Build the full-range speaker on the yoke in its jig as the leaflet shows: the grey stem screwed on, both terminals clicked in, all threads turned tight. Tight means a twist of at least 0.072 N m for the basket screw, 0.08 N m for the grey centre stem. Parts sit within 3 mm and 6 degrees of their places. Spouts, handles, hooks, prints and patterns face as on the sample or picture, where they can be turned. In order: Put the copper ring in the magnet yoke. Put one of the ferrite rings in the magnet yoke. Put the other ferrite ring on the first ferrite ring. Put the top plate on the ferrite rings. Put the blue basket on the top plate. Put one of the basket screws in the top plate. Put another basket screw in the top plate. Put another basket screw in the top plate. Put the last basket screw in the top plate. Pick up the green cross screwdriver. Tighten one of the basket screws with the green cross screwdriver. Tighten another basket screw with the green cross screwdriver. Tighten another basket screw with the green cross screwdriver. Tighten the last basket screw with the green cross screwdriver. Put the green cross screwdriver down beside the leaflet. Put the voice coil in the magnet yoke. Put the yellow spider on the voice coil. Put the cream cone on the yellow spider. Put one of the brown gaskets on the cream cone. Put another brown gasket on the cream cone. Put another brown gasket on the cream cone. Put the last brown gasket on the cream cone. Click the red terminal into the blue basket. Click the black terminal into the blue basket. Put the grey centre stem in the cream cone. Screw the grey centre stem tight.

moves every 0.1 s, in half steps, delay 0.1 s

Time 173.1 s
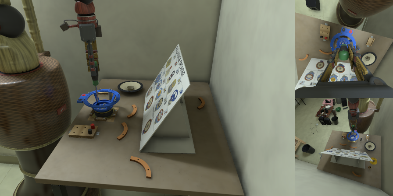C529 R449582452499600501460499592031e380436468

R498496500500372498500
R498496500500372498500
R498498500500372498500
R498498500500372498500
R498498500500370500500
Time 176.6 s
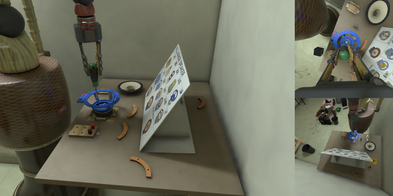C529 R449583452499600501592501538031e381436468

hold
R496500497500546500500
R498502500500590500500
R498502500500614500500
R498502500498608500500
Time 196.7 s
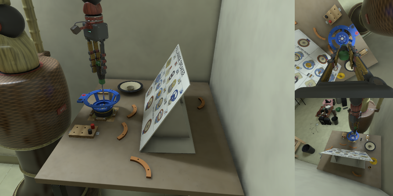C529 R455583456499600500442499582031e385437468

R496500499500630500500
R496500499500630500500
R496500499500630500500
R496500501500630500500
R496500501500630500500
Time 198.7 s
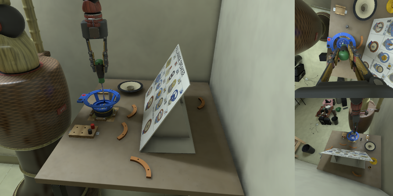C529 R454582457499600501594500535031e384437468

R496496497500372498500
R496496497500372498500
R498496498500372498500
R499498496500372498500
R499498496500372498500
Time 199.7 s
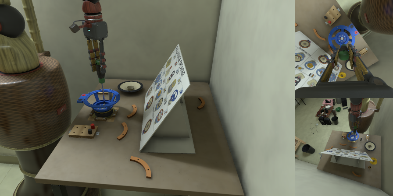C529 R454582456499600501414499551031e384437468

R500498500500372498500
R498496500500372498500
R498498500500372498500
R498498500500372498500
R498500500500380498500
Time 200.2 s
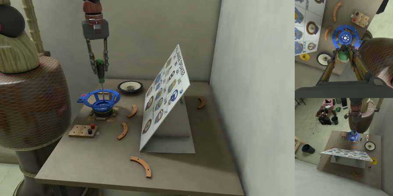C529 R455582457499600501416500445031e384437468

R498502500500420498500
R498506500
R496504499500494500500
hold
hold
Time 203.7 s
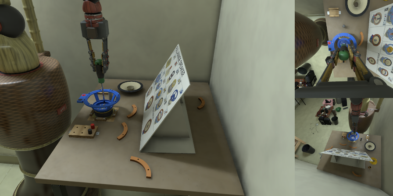C529 R455582457499600501599500513031e383437468

R496498497500372498500
R496496497500372498500
R496496497500372498500
R496496497498372498500
R499498496498372498500
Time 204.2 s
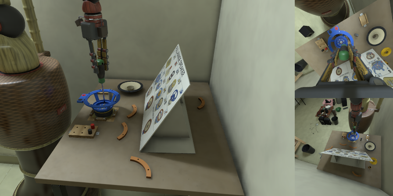C529 R454582457499600501531499595031e383437468

R499498496500372500500
R498498498500372500500
R500496498500372498500
R498496498500372498500
R498496498500372498500
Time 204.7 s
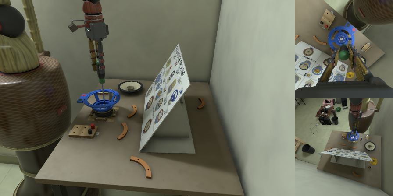C529 R455582456499600501428499569031e384437468

R498498500500370498500
R500498500500370498500
R500496500498372498500
R500496500500372498500
R498498500500372498500
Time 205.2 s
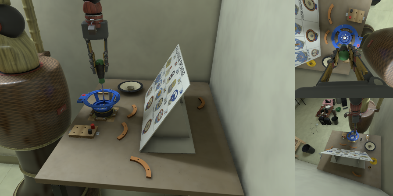C529 R455582456500600500406500465031e384437468

R498500500500380498500
R496504499500422498500
R496506499500468500500
R496504499
hold
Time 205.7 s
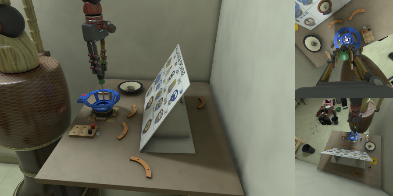C529 R455583457499600501450500413031e385438468

hold
R496500497500546500500
R496502497500592500500
R496500497500618500500
R496500497500620500500
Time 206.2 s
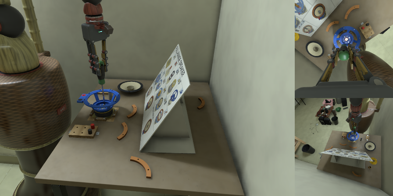C529 R455583456499600501420500440031e385438468

R496500497500620500500
R496500497500620500500
R496500499500620500500
R496500499500620500500
R496500499500620500500
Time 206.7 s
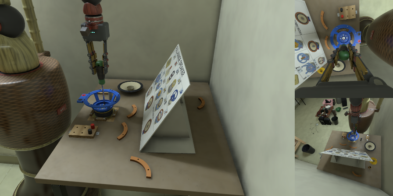C529 R455583456499600500408499538031e385438468

R496500499500622500500
R496500499500622500500
R496500499500620500500
R496500499500620500500
R496500499500622500500
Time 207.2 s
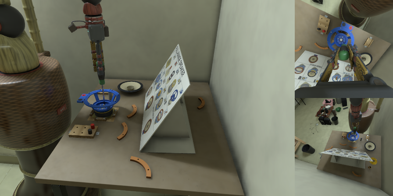C529 R454583457499600501486499599031e385438468

R496500499500622500500
R498500502500622500500
R498500502500622500500
R498500500500616500500
R498500500500578500500
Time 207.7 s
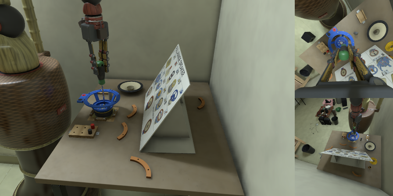C529 R454583457499600501578500563031e385437468

hold
hold
R496500497500506498500
hold
hold
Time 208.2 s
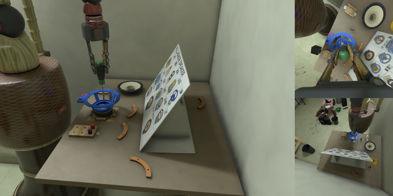C529 R454583457499600501590500544031e385437468

R498498500498494500500
R498494500498484500500
R498484500500480500500
R498474498500478500500
R497478495500444500500
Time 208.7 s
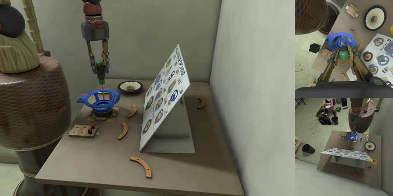C529 R455582457499600501585501553031e383437469

R499488494500402500500
R502496492500378500500
R506496489500374498500
R507498487500374498500
R507498485500374500500
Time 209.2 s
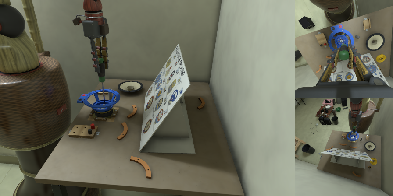C529 R456580455499600500512500599031e383437468

R507498485500372500500
R509496485500372500500
R509496485500372498500
R509496485500374498500
R506498489500374498500
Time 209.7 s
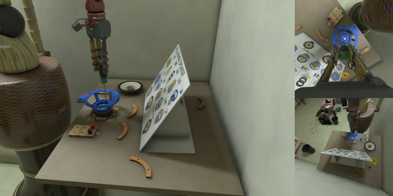C529 R458580452499600500416499554031e386437467

R505496493500372500500
R503496496500372500500
R502496498500372498500
R500500500500374498500
R498504500500382498500
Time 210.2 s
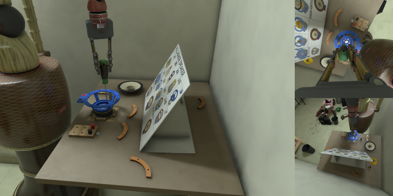C529 R460580451499600500414499449031e387438467

R496510499500422500500
R496512499
R498508500502494500500
hold
hold
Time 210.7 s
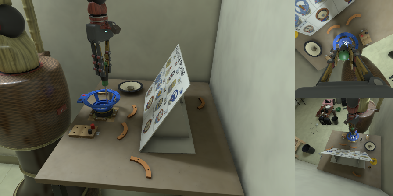C529 R460582451499600500445500416031e389438466

R496500499
hold
R496502499500526498500
R496502497500574500500
R496502497500612500500
R496502497500628500500
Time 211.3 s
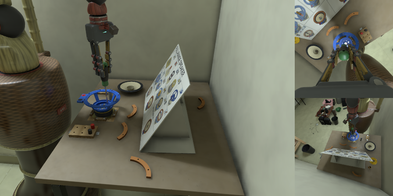C529 R460583451499600500422499438031e389438466

R496502497500630500500
R494502497500630500500
R494502499500630500500
R494502499500630500500
R496502499500630500500
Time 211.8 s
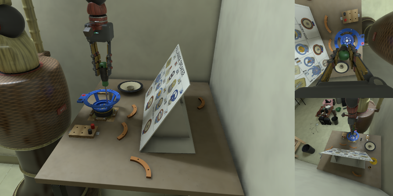C529 R459583451499600500410499543031e389438466

R496502499500630500500
R496502501500630500500
R496502501498630498500
R496502501498630498500
R496502499500630498500
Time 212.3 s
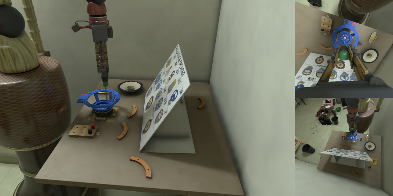C529 R459583451499600500499500600031e389438466

R498502500500632500500
R498502500500632500500
R498502502498630500500
R498502502498630498500
R498502500498630498500
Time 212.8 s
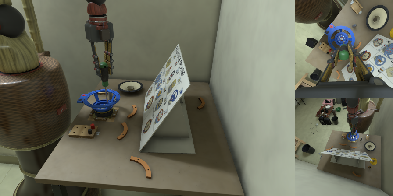C529 R459583451498600500590501544031e389438466

R498502500500630500500
R500502498500630500500
R500502500500630500500
R498498500498604498500
R496490499498556498500
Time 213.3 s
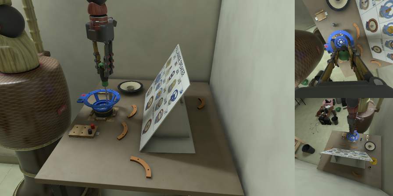C529 R460583451498600501579502439031e389438466

R496486499500490498500
R496488497500428498500
R494494499500388500500
R494496499500374500500
R496496499500372500500
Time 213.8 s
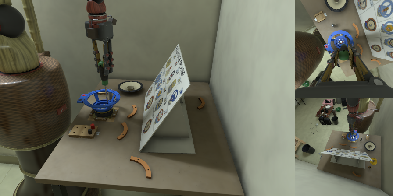C529 R459581452499600500597501475031e388438467

R496496497500372500500
R496498497500372500500
R496498497502372500500
R496498497502372500500
R497496495500372500500
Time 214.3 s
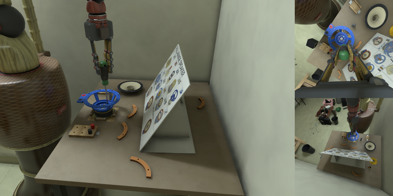C529 R459581451499600501565500576031e388438467

R497496495500372498500
R496496497500372498500
R498498498500372498500
R499498496500372500500
R501498496500372500500
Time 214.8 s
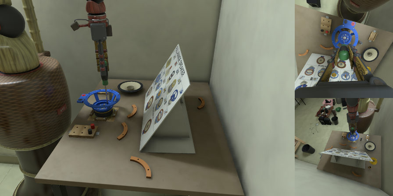C529 R459582451499600500459499591031e388438466

R500496498500372500500
R500496500500372498500
R498496500500372498500
R498496500500372498500
R498496500500372500500
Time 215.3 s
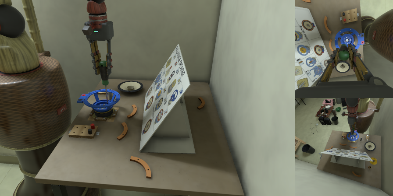C529 R460582451499600500400499503031e388438466

R500498500500372500500
R500500500500370500500
R498502500502398498500
R498504500502446498500
R496504499
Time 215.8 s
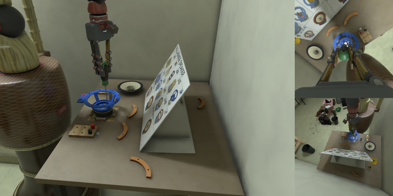C529 R460582451499600501443500418031e389438466

R498502500500498500500
hold
hold
R496502497500550500500
R496502497500600500500
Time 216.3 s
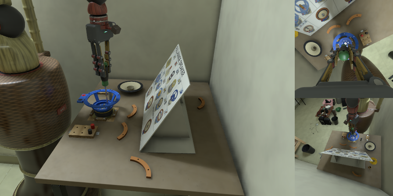C529 R460583451499600500444500417031e389438466

R496502497500628500500
R496502497500630500500
R494502497500630500500
R494502499500630500500
R496502499500630500500
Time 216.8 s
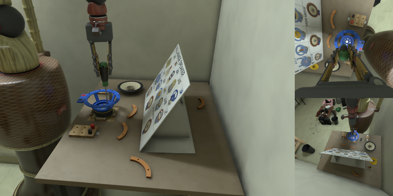C529 R459583451499600501401499511031e389438466

R496502499500630500500
R496502499500630500500
R496502499500630500500
R496502501500630500500
R496502501498630498500
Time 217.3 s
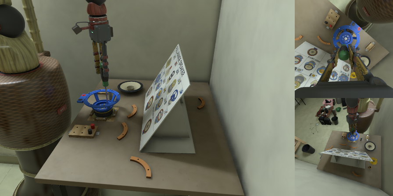C529 R459583451498600501467499594031e389438466

R496502501498630498500
R496502499500630498500
R498502500500630500500
R498502500500630500500
R498502502498630500500
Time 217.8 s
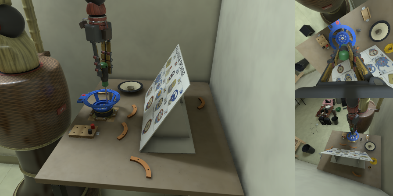C529 R459583451498600501571501571031e389438466

R498502502498630500500
R498502500498630500500
R498502500500630498500
R498502498500630498500
R498500498500622500500
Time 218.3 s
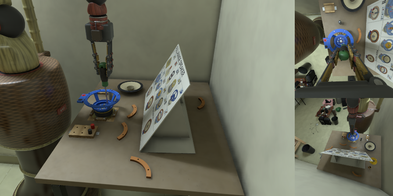C529 R459583451499600501594501467031e389438466

R500492500500580500500
R498486500498526500500
R496486499498458498500
R494492499500404498500
R494496499502378500500
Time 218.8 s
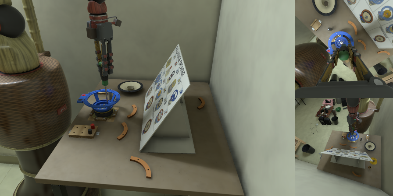C529 R460581452499600500583500445031e388438467

R496496497502372500500
R496498497500372500500
R496498497500372500500
R494496499500372500500
R496496497500372500500
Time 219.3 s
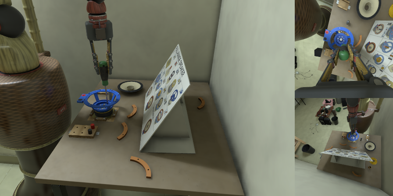C529 R459582451499600500586501551031e388438467

R496496497500372498500
R497498495502372498500
R497498495502372500500
R499498496500372500500
R498496498498372500500
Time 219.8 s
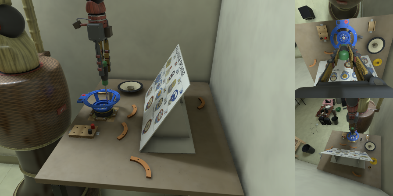C529 R459582451499600501492499600031e388438466

R498496498500372498500
R498496498500372498500
R500498498500372498500
R500498498500372500500
R500498500500372500500
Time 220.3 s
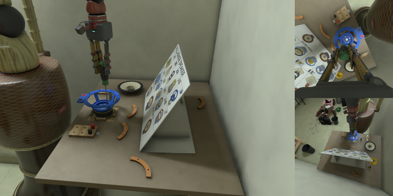C529 R459582451499600500407499536031e388438466

R500496500500370500500
R498496500500370498500
R498498500502372498500
R498500500502380500500
R498504500500422500500
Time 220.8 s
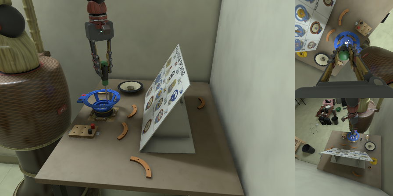C529 R460582451499600501427500432031e389438466

R498506500500468500500
hold
hold
R496502497500550500500
R496502497500600500500
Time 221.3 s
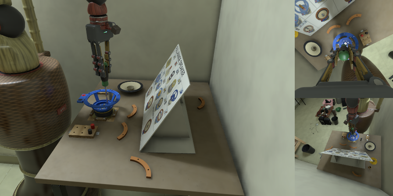C529 R460583451499600500444500417031e389438466

R496500497500626500500
R496500497500630500500
R496502497500630500500
R496502499500630500500
R496502499500630500500
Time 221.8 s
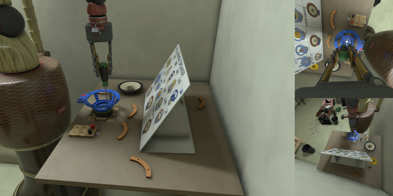C529 R459583451499600500401499511031e389438466

R496500499500630500500
R496502499500630500500
R496502499500630500500
R496500501500630500500
R496500501500630498500
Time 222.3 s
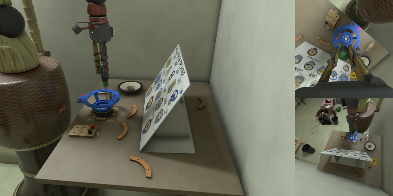C529 R459583451498600500467499594031e389438466

R496500501498630498500
R496502501500630500500
R498500500500630500500
R498500500500630500500
R498500500500630500500
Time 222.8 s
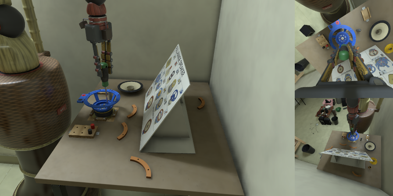C529 R459583451498600501570501571031e389438466

R498502500498630500500
R498502500498630500500
R500502500498630500500
R500502500498630500500
R498500498498622500500
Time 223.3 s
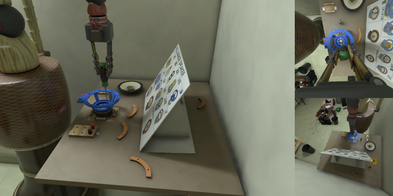C529 R460583452498600501594502467031e390438466

R498492498500580498500
R496486497500526498500
R496486499500458498500
R494492501500404500500
R496496499500378500500
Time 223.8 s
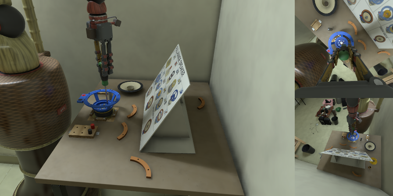C529 R459582451499600501583501445031e388438467

R496496497500372500500
R496496497500372500500
R494496497500372500500
R494498499500372498500
R496498497502372498500
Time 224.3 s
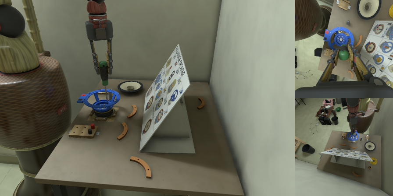C529 R459581451499600500586501551031e387438467

R496498497500372500500
R499496496500372500500
R499498496500372500500
R499496496500372500500
R496496497500372500500
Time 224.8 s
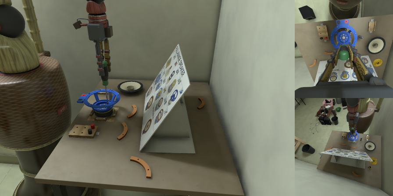C529 R459582451499600500492500600031e388438466

R498496498500372498500
R498498498502372498500
R500498498500372500500
R500498498500372500500
R500496500500372498500
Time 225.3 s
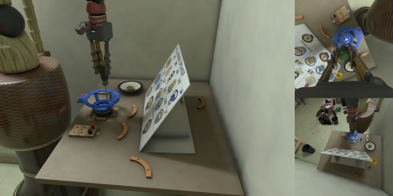C529 R459582450499600500407499536031e388438466

R498496500502372498500
R498496500500372498500
R498498500500372500500
R500500500500380500500
R500504500500420500500
